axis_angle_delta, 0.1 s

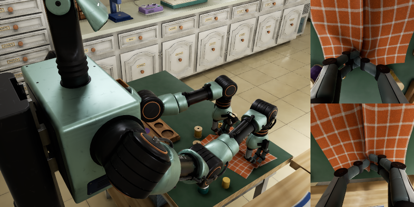R 621 -116 15, 1 0 -100, 100 -5 1, 0, tips 0 8 141, 12 22 145, -12 23 145. L 633 76 18, 1 0 -100, -100 6 -1, 0, tips 0 -10 139, 12 -14 145, -12 -9 144. Base. Camera -110 -588 827, 44 70 -56, 84 -55 -2

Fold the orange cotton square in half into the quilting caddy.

right position: 0.5 -0.2 -0.4; rotation: -0.03 0.96 -0.29 0.3; thumb: 0.0 1.3 -0.9; index: 0.0 -1.5 -0.4; middle: 0.0 -1.3 -0.3
left position: 0.4 -0.1 -0.4; rotation: -0.01 0.99 -0.14 0.3; thumb: 0.0 -1.0 -0.7; index: 0.0 1.2 -0.5; middle: 0.0 1.1 -0.5
base: 0.0 0.0 0.0
